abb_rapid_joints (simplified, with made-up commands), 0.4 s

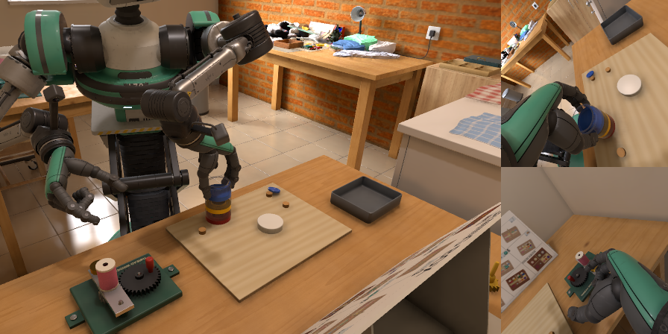R joints 43 40 -34 120 24 -57 113, 607 -77 112, 43 80 -42, 83 -53 -16, 47, tips 15 5 124, 15 89 125, 6 44 74, -10 40 66, -22 39 60. L joints 120 10 -118 62 110 -114 168, 559 131 84, -1 0 -100, 56 -83 -1, 45, tips 16 -17 124, 25 -77 125, 6 -77 125, -9 -41 57, -21 -40 52. Torso joints 161. Base. Camera 1195 -15 478, -84 28 -47, 30 95 4
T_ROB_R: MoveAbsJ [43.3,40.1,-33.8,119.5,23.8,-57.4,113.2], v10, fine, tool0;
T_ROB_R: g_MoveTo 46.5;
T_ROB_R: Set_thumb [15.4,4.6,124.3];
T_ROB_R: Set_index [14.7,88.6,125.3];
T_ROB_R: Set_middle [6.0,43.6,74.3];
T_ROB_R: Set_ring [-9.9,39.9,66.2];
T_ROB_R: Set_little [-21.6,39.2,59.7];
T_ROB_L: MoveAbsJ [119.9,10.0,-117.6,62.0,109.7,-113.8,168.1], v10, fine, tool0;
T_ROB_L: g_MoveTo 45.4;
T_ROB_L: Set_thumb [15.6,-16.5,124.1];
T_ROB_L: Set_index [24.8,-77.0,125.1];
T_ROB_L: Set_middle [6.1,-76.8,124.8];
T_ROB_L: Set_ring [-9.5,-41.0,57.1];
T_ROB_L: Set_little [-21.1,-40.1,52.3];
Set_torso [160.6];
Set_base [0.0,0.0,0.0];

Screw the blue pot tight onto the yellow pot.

T_ROB_R: MoveAbsJ [43.5,39.9,-33.9,119.4,23.8,-57.5,113.1], v10, fine, tool0;
T_ROB_R: Set_index [14.5,89.2,125.1];
T_ROB_R: Set_middle [6.0,43.4,74.7];
T_ROB_R: Set_ring [-9.8,40.0,66.6];
T_ROB_R: Set_little [-20.5,39.2,59.7];
T_ROB_L: MoveAbsJ [124.0,15.8,-117.8,80.1,95.9,-105.2,148.4], v200, fine, tool0;
T_ROB_L: g_MoveTo 30.7;
T_ROB_L: Set_thumb [18.2,-51.9,113.2];
T_ROB_L: Set_index [22.2,-57.5,121.1];
T_ROB_L: Set_middle [5.8,-59.1,119.8];
T_ROB_L: Set_ring [-10.1,-43.5,55.7];
T_ROB_L: Set_little [-21.2,-41.1,51.4];
Set_base [0.0,-0.1,0.0];
